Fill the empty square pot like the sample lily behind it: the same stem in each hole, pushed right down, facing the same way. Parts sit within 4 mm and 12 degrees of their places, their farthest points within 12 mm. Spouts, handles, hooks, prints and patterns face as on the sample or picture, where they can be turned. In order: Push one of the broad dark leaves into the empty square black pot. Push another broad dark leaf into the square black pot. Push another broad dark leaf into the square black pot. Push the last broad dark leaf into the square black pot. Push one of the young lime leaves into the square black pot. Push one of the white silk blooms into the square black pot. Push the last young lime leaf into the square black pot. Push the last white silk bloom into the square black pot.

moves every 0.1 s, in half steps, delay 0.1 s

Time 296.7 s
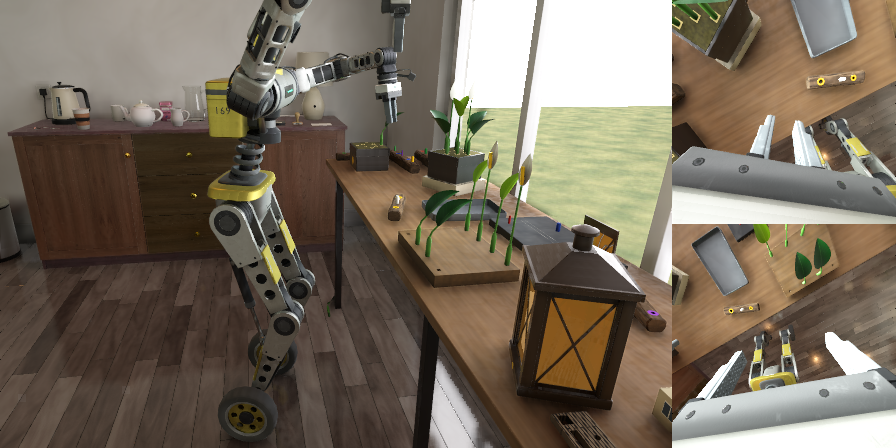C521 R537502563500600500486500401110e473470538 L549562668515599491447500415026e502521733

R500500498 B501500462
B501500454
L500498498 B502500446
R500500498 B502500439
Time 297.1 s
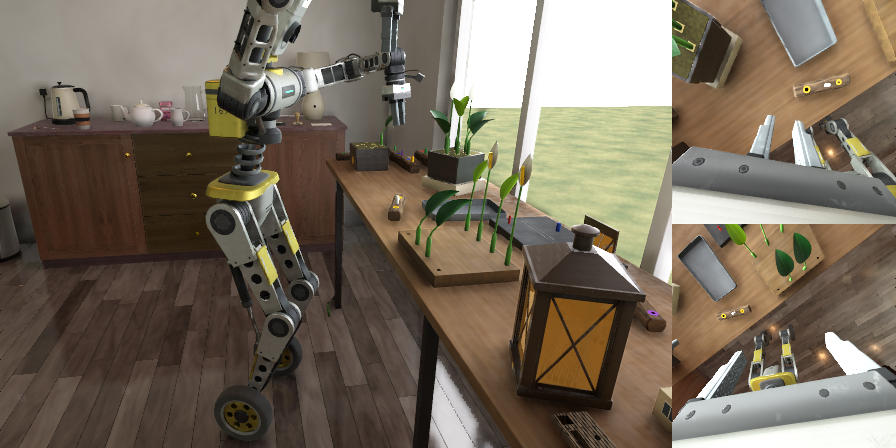C521 R529502551500600500474500403110e464470535 L554562653513599489437500423026e514521725

B502500434
B502500429
R498500500 L500500498 B502500425
L500500498500502500500 B503500421
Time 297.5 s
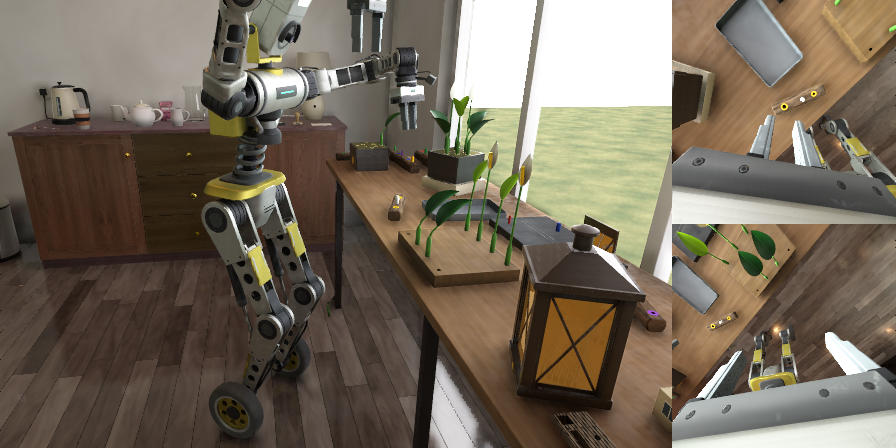C521 R514502533500600500455500410110e448470531 L559562628511599487422500437026e534521707

B503500419
L500500500 B503499417
B502499417
B502500418
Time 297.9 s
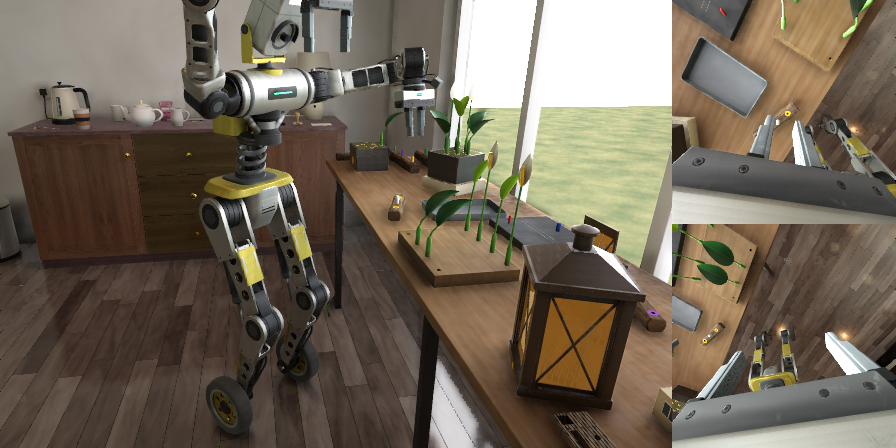C521 R491502517500600500435500424110e426470530 L558562598507599485409500459026e553521681

B502500420
B502500423
B502500426
B502500431
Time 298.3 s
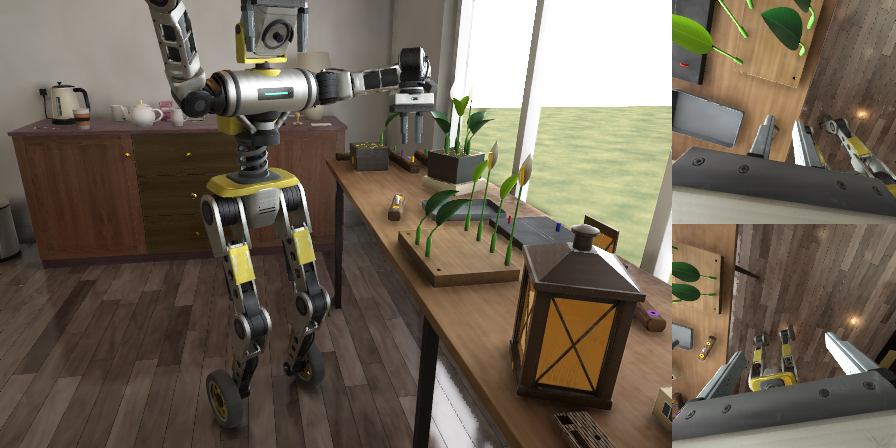C521 R465503507500600500419500442110e405470535 L550562570503599483402500481026e564521651

B502500436
B502500442
B502500449
R502500500 L502500502 B502500457
